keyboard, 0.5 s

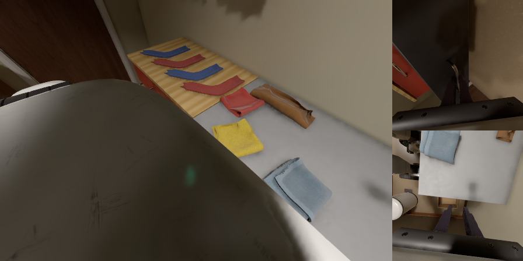R 475 266 -43, 10 99 9, 77 -14 63, 34. L -422 643 398, 19 46 87, -43 83 -35, 10. Base. Head 50 55. Camera 1147, 0 82 57, 100 0 0

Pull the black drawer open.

L> a10 s8 x10
